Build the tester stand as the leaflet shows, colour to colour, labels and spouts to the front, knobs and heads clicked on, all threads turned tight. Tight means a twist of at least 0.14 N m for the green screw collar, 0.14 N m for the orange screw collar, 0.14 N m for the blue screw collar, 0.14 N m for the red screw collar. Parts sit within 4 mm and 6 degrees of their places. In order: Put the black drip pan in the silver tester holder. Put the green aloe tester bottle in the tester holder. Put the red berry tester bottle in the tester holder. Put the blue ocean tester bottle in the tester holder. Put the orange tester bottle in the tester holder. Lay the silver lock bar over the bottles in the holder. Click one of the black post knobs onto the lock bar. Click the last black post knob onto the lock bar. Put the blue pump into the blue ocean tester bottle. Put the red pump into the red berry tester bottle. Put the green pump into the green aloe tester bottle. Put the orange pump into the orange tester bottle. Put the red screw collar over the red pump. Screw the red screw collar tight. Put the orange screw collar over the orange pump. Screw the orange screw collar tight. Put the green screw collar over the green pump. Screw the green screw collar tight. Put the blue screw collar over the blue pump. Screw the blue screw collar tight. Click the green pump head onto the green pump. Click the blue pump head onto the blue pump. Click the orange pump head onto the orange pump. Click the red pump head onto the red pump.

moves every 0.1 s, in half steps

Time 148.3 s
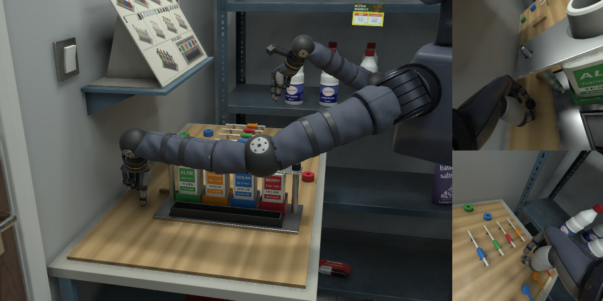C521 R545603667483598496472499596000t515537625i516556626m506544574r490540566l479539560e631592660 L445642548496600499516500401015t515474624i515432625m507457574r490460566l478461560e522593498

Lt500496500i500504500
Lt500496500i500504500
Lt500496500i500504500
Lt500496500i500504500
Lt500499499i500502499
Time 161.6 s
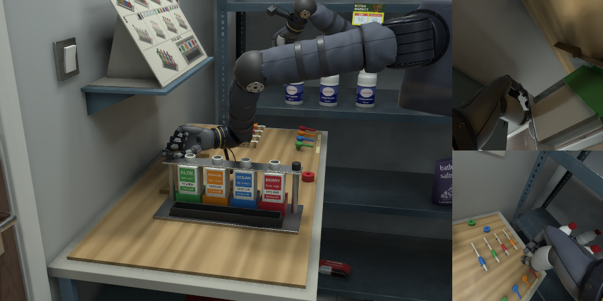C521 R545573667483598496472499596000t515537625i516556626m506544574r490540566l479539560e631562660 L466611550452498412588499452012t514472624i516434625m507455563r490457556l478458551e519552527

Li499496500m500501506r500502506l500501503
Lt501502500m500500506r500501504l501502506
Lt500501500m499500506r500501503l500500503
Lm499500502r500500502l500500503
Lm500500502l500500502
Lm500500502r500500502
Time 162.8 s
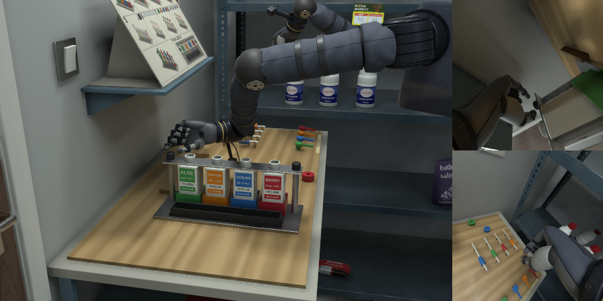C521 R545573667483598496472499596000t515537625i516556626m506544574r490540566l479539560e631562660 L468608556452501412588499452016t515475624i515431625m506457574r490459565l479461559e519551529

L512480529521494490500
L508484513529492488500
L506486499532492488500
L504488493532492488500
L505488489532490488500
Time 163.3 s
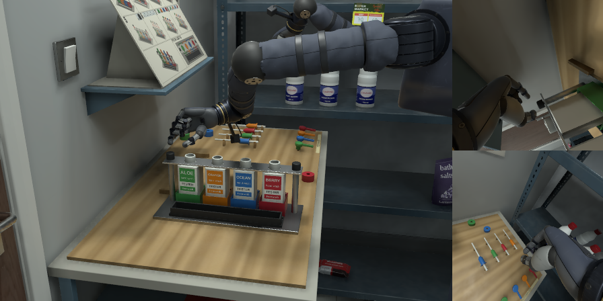C521 R545573667483598496472499596000t515537625i516556626m506544574r490540566l479539560e631562660 L470606557461530413591502459016t515475624i515431625m506457574r490459566l478461560e517546524

L506486484532490488500
L503486481534492489500
L504488479533492491500e496478449
L504488479533490491500
L504488483534490492500
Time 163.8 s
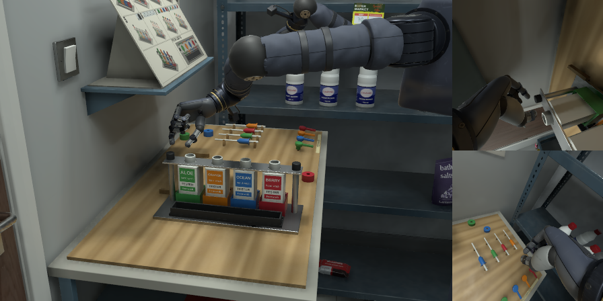C521 R545573667483598496472499596000t515537625i516556626m506544574r490540566l479539560e631562660 L472603553472560425595504468016t515475624i515431625m506457574r490459566l478461560e516541510

L502488487534492492500
L501490491533492493500
L501492491535490494500
L500492493535490494500
L501492496534492496500
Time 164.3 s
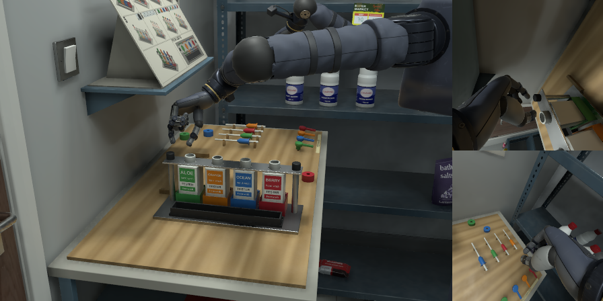C521 R545573667483598496472499596000t515537625i516556626m506544574r490540566l479539560e631562660 L472602551482583447597508478016t515475624i515431625m506457574r490459566l478461560e517540496

L499494497534492496500
L499494497534492496500
L498494496536492497500
L498496496536492497500
L494496494534492499500
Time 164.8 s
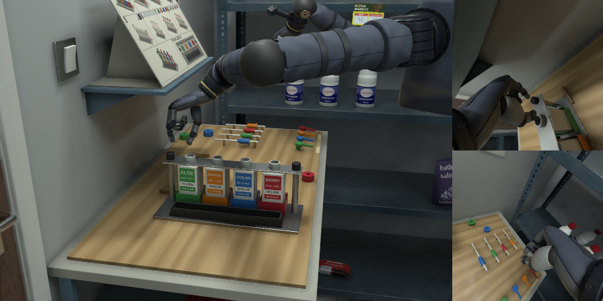C521 R545573667483598496472499596000t515537625i516556626m506544574r490540566l479539560e631562660 L472601552487596476599511489016t515475624i515431625m506457574r490459566l478461560e520540484

L490494493534492499500
L488496489536490500500
L484496487535490502500
L479496484535492502500
L478496483532492502500
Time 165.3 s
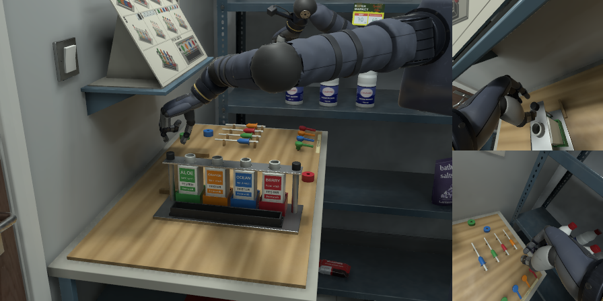C521 R545573667483598496472499596000t515537625i516556626m506544574r490540566l479539560e631562660 L467600550487599507599513501016t515475624i515431625m506457574r490459566l478461560e525539472

L481498482528494502500
L484500487522496503500
L492500494
L498500499504498501500
hold
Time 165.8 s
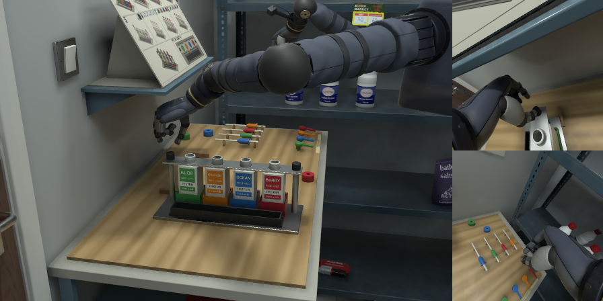C521 R545573667483598496472499596000t515537625i516556626m506544574r490540566l479539560e631562660 L465600548485597520599514507016t515475624i515431625m506457574r490459566l478461560e528539467

L502500501500500500500
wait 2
Lt500495500i500504500
L500500500
Lt500495500i500505500
Lt500495500i500505500
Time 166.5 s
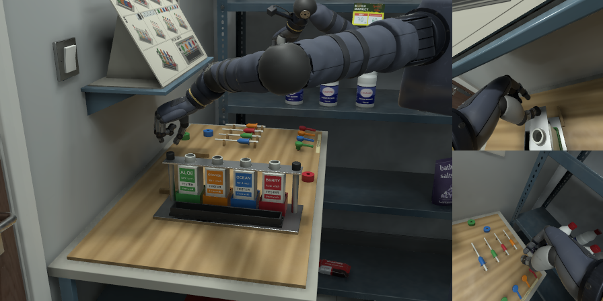C521 R545573667483598496472499596000t515537625i516556626m506544574r490540566l479539560e631562660 L465600548485597520599514506010t515471624i515435625m506457574r490459566l478461560e528539467

Lt500496500i500505500
Lt500496500i500505500
Lt500496500i500505500
Lt500496500i501505500
Lt500495500i501505500
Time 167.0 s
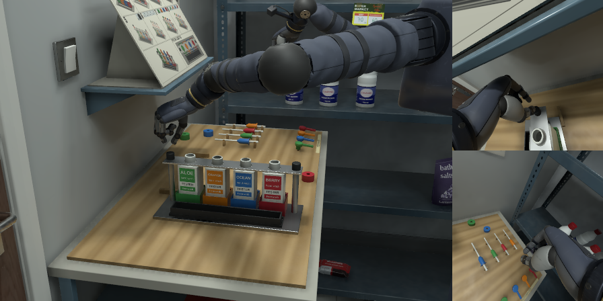C521 R545573667483598496472499596000t515537625i516556626m506544574r490540566l479539560e631562660 L465600548485597520599514506001t515465625i516442626m506457574r490459566l478461560e528539467

Lt500495500i501505500
Lt500495500i500505500
Lt500495500i500505500
Lt500496499i500504499
Lt501491497i502509497m500500498r500500498l501499498
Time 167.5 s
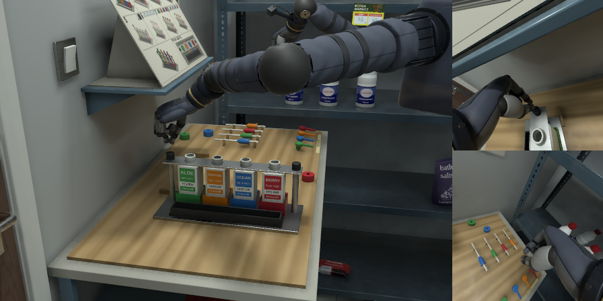C521 R545573667483598496472499596000t515537625i516556626m506544574r490540566l479539560e631562660 L465600548485597520599514506000t515459625i516447626m506457574r490459566l478461560e528539467

Lt500493497i501508497m500500497r500500497
Lt500495498i501506498m500500497l501500497
Lm500500497r500500497l500500498
Lt501496499i501504499m500500497r500500497l500500498
Lm500500497l500499498
Lr500499499
L500502500t500496498
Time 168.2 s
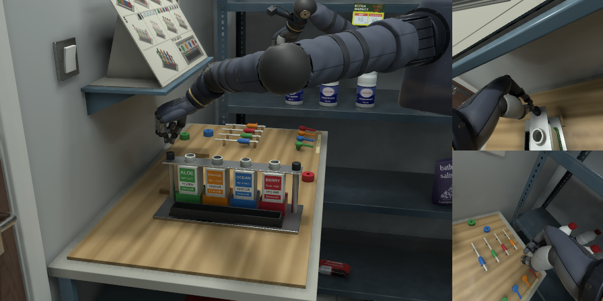C521 R545573667483598496472499596000t515537625i516556626m506544574r490540566l479539560e631562660 L465600548485597520599514506000t515459624i517448626m506457568r490459561l479460555e528539467

L500506500
L502512501
L502516501
L500516500
L500514500
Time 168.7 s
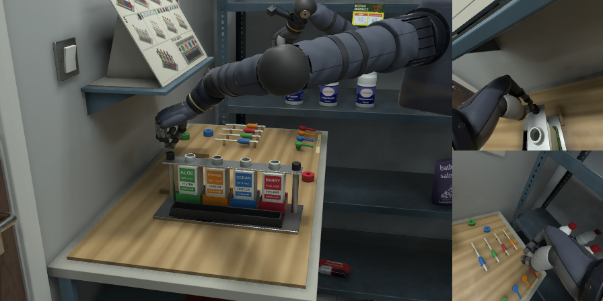C521 R545573667483598496472499596000t515537625i516556626m506544574r490540566l479539560e631562660 L465603548485597520599514506000t515460624i517448626m506457568r490459561l479460555e528540468

L500514500
L500512500
L500510500
L500510500t500496499
L500514500t501495498i501505498
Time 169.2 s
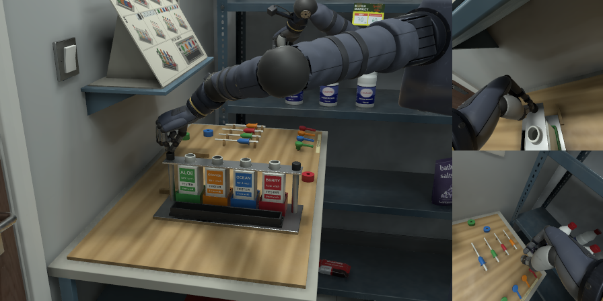C521 R546572667483598496472499596000t515537625i516556626m506544574r490540566l479539560e631562660 L465606548485597520599514506000t515459624i517448626m506457568r490459561l479460555e528540468

L500518500t501491497i502509496m500499499r499500499l500500499
L498522499t501490496i502511495m500500497r499500497l500499498
L497524498m500500497
L496524499i501510496m500500497r500499497l500499498
Lt501492497m500499498r500499498l500499498
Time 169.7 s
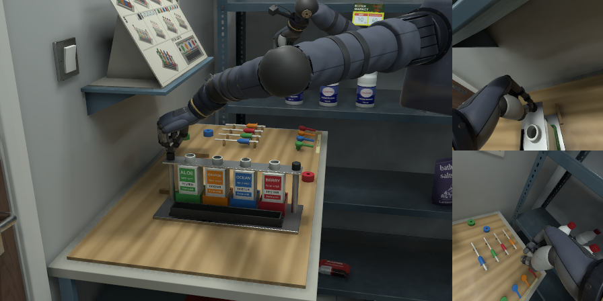C521 R546572667483598496472499596000t515537625i516556626m506544574r490540566l479539560e631562660 L466606548484597521599515506000t514457622i518448625m506456565r490458558l478459553e528541469

Lt501493497i501510496m500499498r500499498
Li501509496r500499498
Lt501494497r500499499
hold
Li501508497
R496504499 L495518497t501495497
R507516493508496498500 L495498497t500498499i500504499m500500502r500501502l501501501
R521530483518490498500 L500478500t500505501i499497501m500501507r500501504l501501503
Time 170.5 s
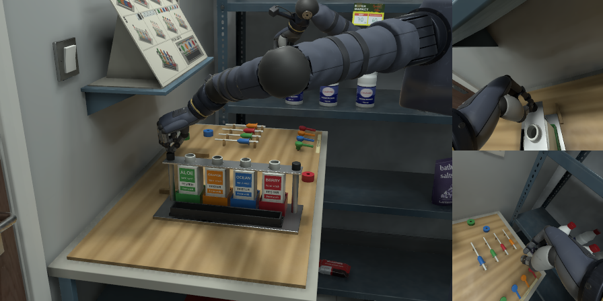C521 R547574666483599498471497596000t515537625i516556626m506544574r490540566l479539560e633563660 L465606548485597520599514506000t515458621i520449625m506455564r490457556l478458551e528541468

R538542472524488499500 L532464507t499509502i498491502m500501509r500503507l501502504
R550550461526486501500 L567466511i498491501m500500506r500502508l501502507
R549550451529484500500 L583474509t500505501m500500505
R543548447529484500500 L579482504t500501501i498499500l500501504
R538552446528484502500 L562490501t501499501i499501500
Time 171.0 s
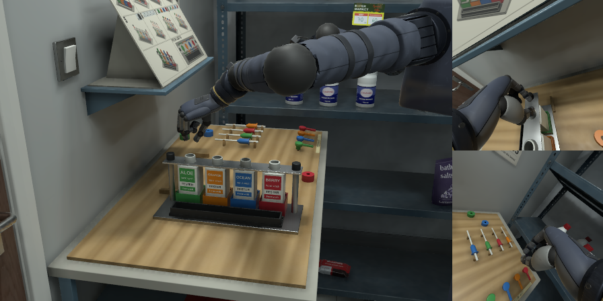C521 R558586656482596522458472587000t515537625i516556626m506544574r490540566l479539560e644573661 L481599550485597520599514507004t514467623i517440626m506456574r490460566l479461559e530539464

R537556452525486502500 L544494496
R531550468521488502500e531520501 L527496496t501498500i500502499
R521536483515492503500e522510503 Lt500498500e500492500
R510520492
Li500501500
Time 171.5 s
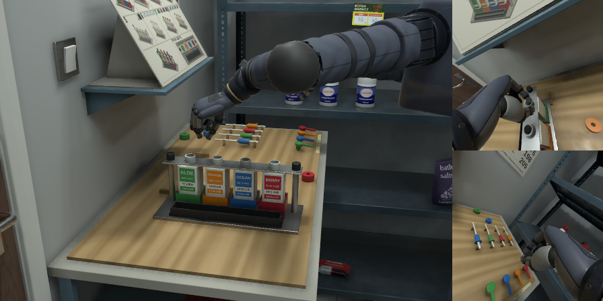C521 R565597648477590536452457577000t515537625i516556626m506544574r490540566l479539560e652578661 L488597550485597520599514507000t515464624i516442626m506456574r490460566l479461560e531537463

Lt500499500
hold
Lt500499500
R500500500500498500500
hold
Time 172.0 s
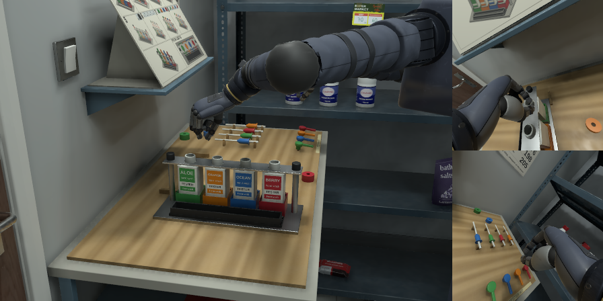C521 R565597648477591535451458576000t515537625i516556626m506544574r490540566l479539560e652578661 L487598550485597520599514506000t515463624i517443626m506456574r490460566l479461560e531538463

L499500502
hold
hold
hold
B500500502
B500500510
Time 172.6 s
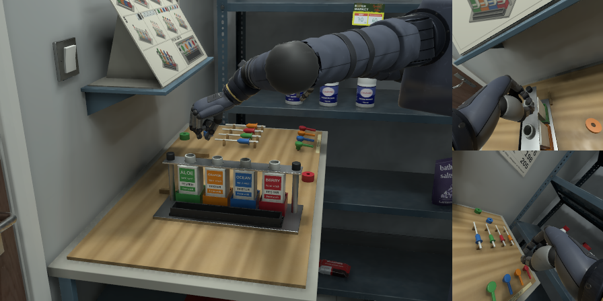C521 R565597648476591535451458576000t515537625i516556626m506544574r490540566l479539560e652578661 L487598550485597520599514507000t515463624i517443626m506456574r490460566l479461560e531538463

B500500522
L501500496 B500500534
R498498496 B500500545
B500500554
B500500561
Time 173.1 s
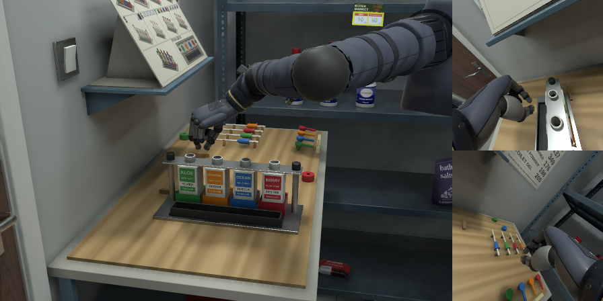C521 R550597635472591531441458569000t515537625i516556626m506544574r490540566l479539560e635578660 L488598527482597518597514520000t515463624i517443626m506456574r490460566l479461560e543538447

L501500498 B500500567
R500500500 B500500572
B500500576
B500500577
R501500498 L501500498 B500500577
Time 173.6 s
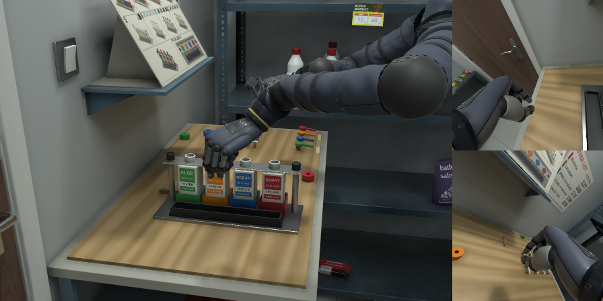C521 R528597605464591523424458550000t515537625i516556626m506544574r490540566l479539560e602578652 L498598483478597512588514546000t515463624i517443626m506456574r490460566l479461560e574537422

B500500574
B500500570
B500500565
B500500558
L499498502 B500500549
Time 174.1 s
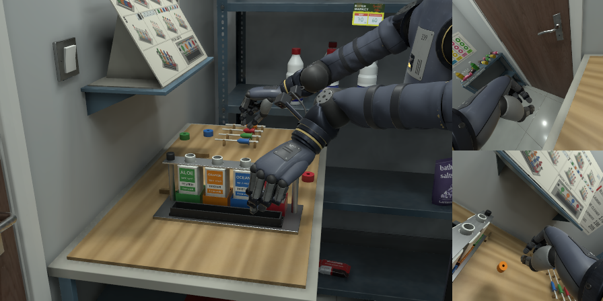C521 R516597571460591513414458528000t515537625i516556626m506544574r490540566l479539560e575578636 L518598446476597506573514567000t515463624i517443626m506456574r490460566l479461560e607537406

B500500539
R501500503 B500500529
R499500504 L499500504 B500500517
R499500504 L497500505 B500500506
R499500504
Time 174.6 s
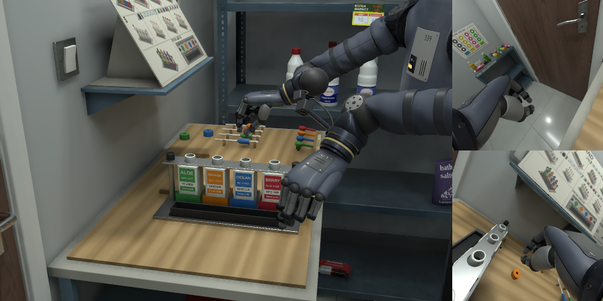C521 R514597559459591509412458520000t515537625i516556626m506544574r490540566l479539560e567578629 L528598434475597504566514574000t515463624i517443626m506456574r490460566l479461560e620538403

hold
hold
hold
R502504518502490497500t500495500i499505500
R507508540504480493500t500487500i499513500
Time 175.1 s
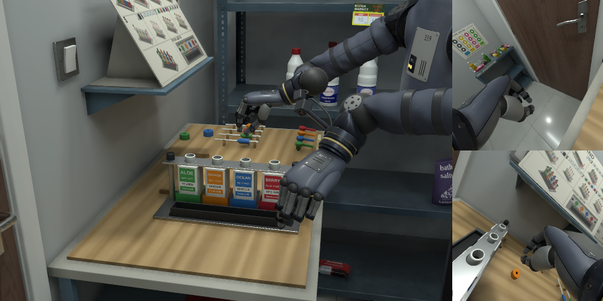C521 R514598561459591508411459517000t515537625i516557626m506544574r490540566l479539560e568577632 L527598434475597504566514574000t515463624i517443626m506456574r490460566l479461560e619538403

R513512564506474492500
R514516579507468490500
R514518587507466490500e570442612
R514518587508468491500e575434603
R514520584510468492500
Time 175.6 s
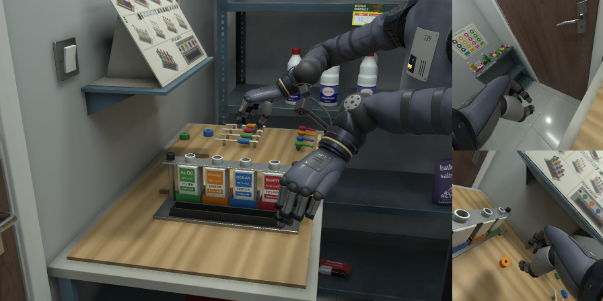C521 R518602582465594504407466488017t515525625i515569626m506544574r490540566l479539560e584565659 L527598435475597504566514574000t515463624i517443626m506456574r490460566l479461560e619538403

R513522581510466492500
R513522578510466492500
R510524574510468492500
R509524569509468494500
R509524566511466495500
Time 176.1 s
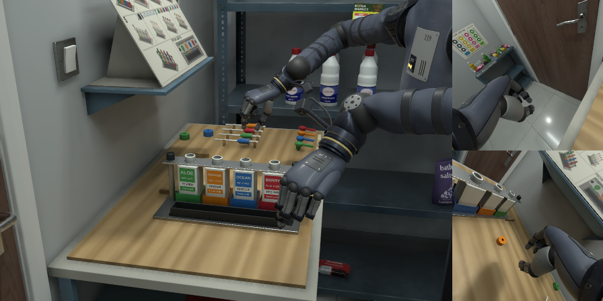C521 R521609603471596504413475457017t515525625i515569626m506544574r490540566l479539560e603550674 L527598435475597504566514574000t515463624i517443626m506456574r490460566l479461560e619538403

R508526563512466496500
R507526562512468496500
R507526562509470497500
R508524560510470499500
R509524559510472499500
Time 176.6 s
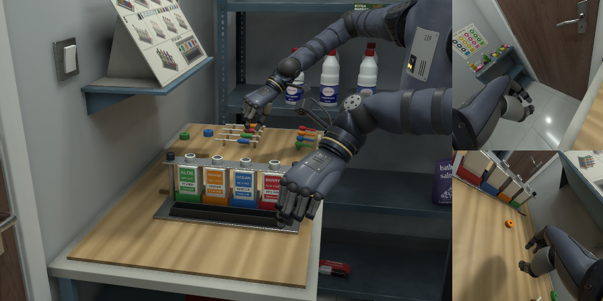C521 R523616620472596506430484431017t515525625i515569626m506544574r490540566l479539560e612542678 L527598435475597504566514574000t515463624i517443626m506456574r490460566l479461560e619538403

R508522556510476499500
R509522554510478499500
R510524557509476501500
R512526561509474501500
R513524564509474501500
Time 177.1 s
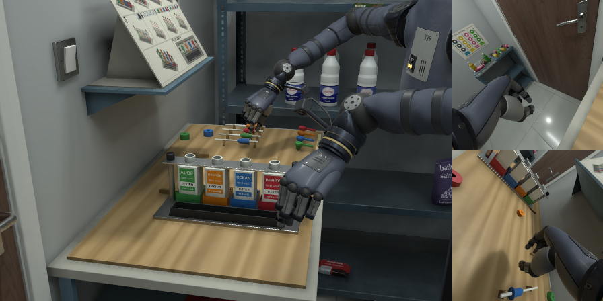C521 R526623636470595508447490416017t515525625i515569626m506544574r490540566l479539560e615540678 L527598435475597504566514574000t515463624i517443626m506456574r490460566l479461560e619538403

R514526569511472502500
R513530574512468503500
R510530564511468505500
R505524547509470504500
R501522527508478503500
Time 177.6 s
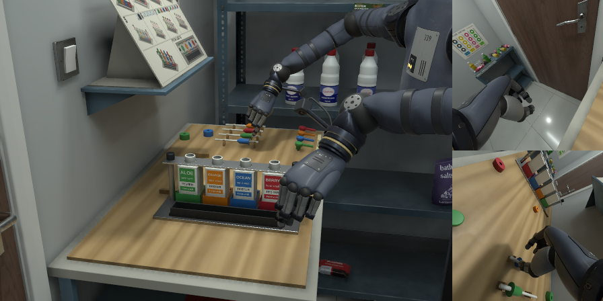C521 R529630654465593508473498404017t515525625i515569626m506544574r490540566l479539560e615542678 L527598435475597504566514574000t515463624i517443626m506456574r490460566l479461560e619538403

R497518512505488503500e485504497
hold
R498502499502498501500
hold
hold
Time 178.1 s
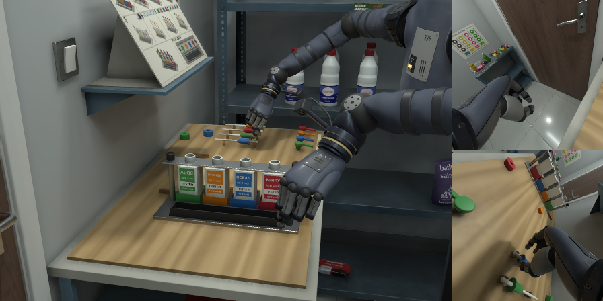C521 R528632655463593508479500402017t515525625i515569626m506544574r490540566l479539560e613543678 L527598435475597504566514574000t515463624i517443626m506456574r490460566l479461560e619538403

hold
R496514502t500506500i500494500
R491528503
R489532502t500506500i500494500
R491526503t500505500i500494500
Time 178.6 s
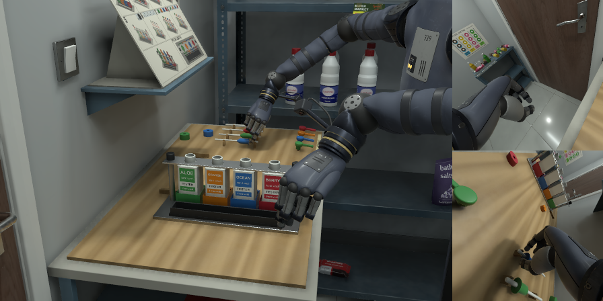C521 R526638656463593508479500402008t515530625i516563626m506544574r490540566l479539560e610546677 L527598435475597504566514574000t515463624i517443626m506456574r490460566l479461560e619538403

R494516501t500505500i500494500
R497506501t500505500i501494500
Rt500505500i501493500
Rt500505500i500498500
Rt500505500i500499499
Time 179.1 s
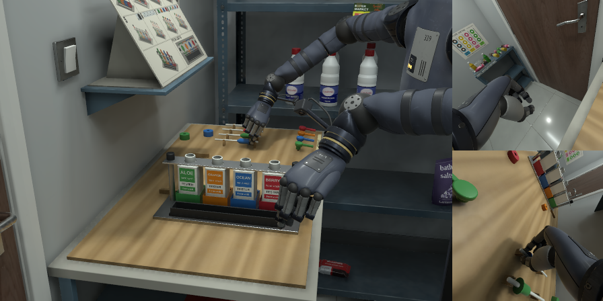C521 R525639656463593508479500402000t515537625i516558627m506544574r490540566l479539560e608547676 L527598435475597504566514574000t515463624i517443626m506456574r490460566l479461560e619538403

Rt500502499i501494498
Rt501505498i502489497m500500499r500500499l500500499
Rt501507497i502486496m500500497r500500497l501500497
Rt501506498i502489497
Rt501508498i502489497m500500497r500500497
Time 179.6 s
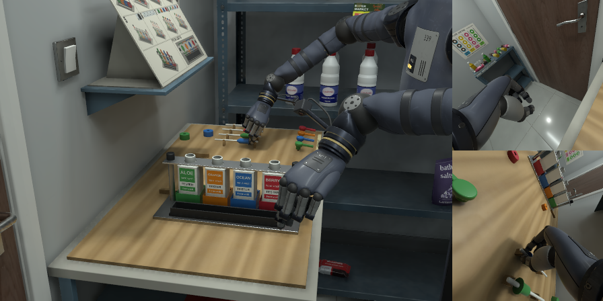C521 R525639656463593508479500402000t515538624i516556626m506544571r490540564l479539557e608547676 L527598435475597504566514574000t515463624i517443626m506456574r490460566l479461560e619538403

Rt501509497i502488496m500500497r500500497l501500497
Rt501510497i502487496m500500497
Rt501511496i502485495m500500497r500500497
Rm500500497r500500497l500500498
Rm500500497l500500498
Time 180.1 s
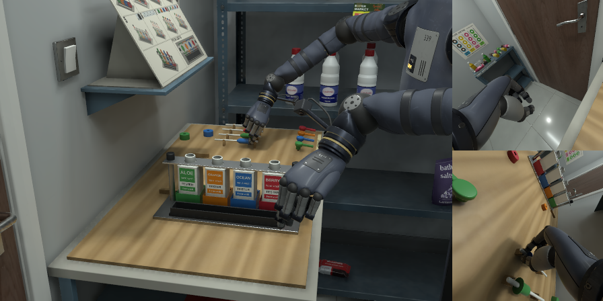C521 R525639656463593508479500402000t515539624i516556626m506544567r490540560l479539554e608547676 L527598435475597504566514574000t515463624i517443626m506456574r490460566l479461560e619538403

Rm500500497r500501497
Rm500500497l500501498
hold
hold
Rt502510497m500501499r499501499l500501499
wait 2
Rr500501499l500501500
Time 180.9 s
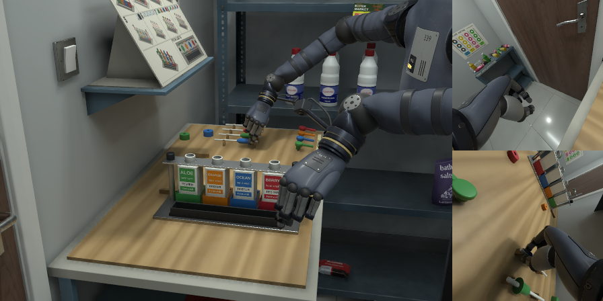C521 R525639656463593508479500402000t515539624i516556626m506545563r490542556l478541551e608547676 L527598435475597504566514574000t515463624i517443626m506456574r490460566l479461560e619538403

hold
hold
hold
hold
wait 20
R504494501498500492500
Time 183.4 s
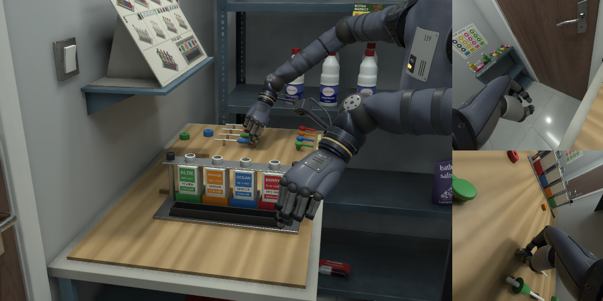C521 R525639656463593508479500402000t515539624i516556626m506545563r490542556l478541551e608547676 L527598435475597504566514574000t515463624i517443626m506456574r490460566l479461560e619538403

R504484501496500485500
R504476501496500478500
R503468499496500471500
R498464499493500467500t503507498i502490497r500501500
R494464498492500466500t502506498i501492497 L501500498
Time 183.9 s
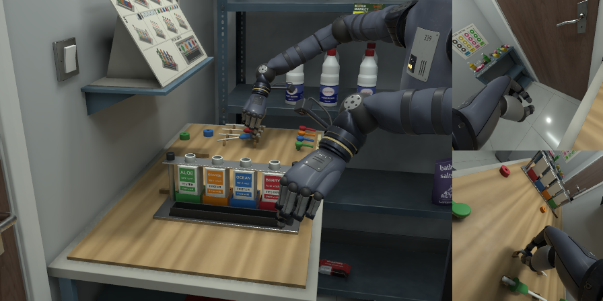C521 R527633656485599503479500402000t515538624i516555626m506545563r490542556l478542551e604546675 L528598435475597504566514574000t515463624i517443626m506456574r490460566l479461560e619538403

R490464501493500464500t502505499i501493498m500500501r500500501l501500501
R489464502493500464500t501505498m500499502r500499502
R486464503493500464500i501494498m500499503l501499502
R483464503493500464500e429502462
R482464505493500464500t501508498i501493498
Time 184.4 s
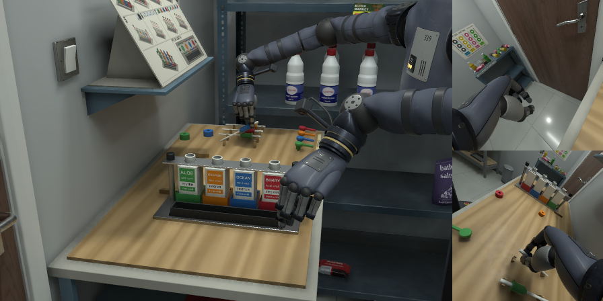C521 R525623656519598496479500402000t516536624i516555626m506544566r490542558l479541553e588548668 L528598435475597504566514574000t515463624i517443626m506456574r490460566l479461560e619538403

R479462498493500467500t501509497i501492497
R481452475493508474500t502510497i502491497m500500498r500501499l500501499 L497500501
R483440450495516482500t502510497i502489496m500501498r500501498
R492442430497520483500t502509498i502490497m500501498l500501498
R497450414495524482500t501505499i501494498l500500499e515476517 L504498501
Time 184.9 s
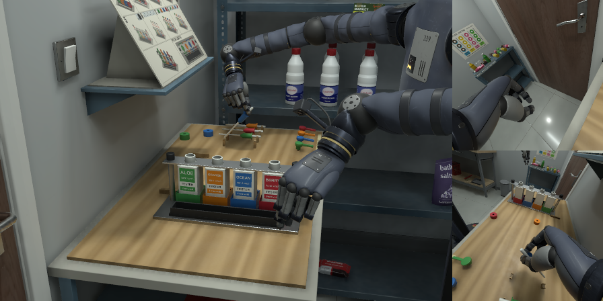C521 R521609646540591487469500405000t516537624i517555626m506545564r490543557l478542552e580545662 L527598435475597504566514574000t515463624i517443626m506456574r490460566l479461560e619538403

R498456410492526483500t501506498m500500501r500500501l500500501e516480516
R496458408491526482500l500499502e514486512
R495460407491526482500t501508497i501492497m500499501e507490507
R495462407489526483500t500506498i500494498m500499501e506492506
R495464407488526485500t501507498i501493498e502494504
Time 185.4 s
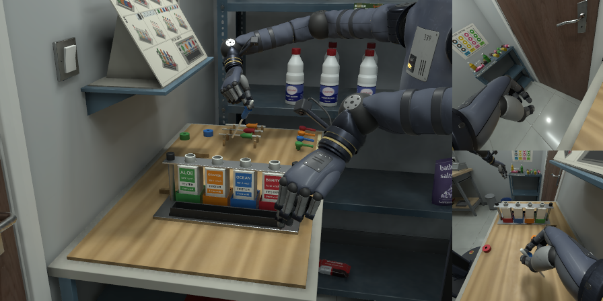C521 R520597620549581470447501415000t516537624i517555626m506544565r490543558l478541553e582541665 L527598435475597504566514574000t515463624i517443626m506456574r490460566l479461560e619538403

R493468406487526484500t501508498i501492498e500498500
R490472404487526484500t501509498i501490497m500501499r500500499l501501499e493502496
R490478404486524486500t501510497i501489496m500501498e490502493
R488478403486526486500t501511496i502488495r500500498l500501498e488500492
R487476405487526487500t501512496m500500498e493510493
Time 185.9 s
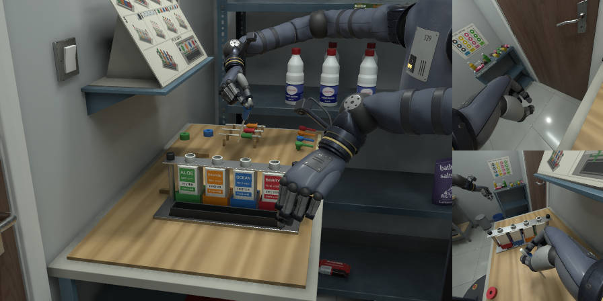C521 R517589593551569448428501430000t516537624i516554626m506545564r490543557l479542552e581541664 L527598435475597504566514574000t515463624i517443626m506456574r490460566l479461560e619538403

R490474404486526488500
R493474406483526489500r499501499
R493472406483526489500e491520489
R496470406482526491500e486518486
R497468407482526491500e483502486
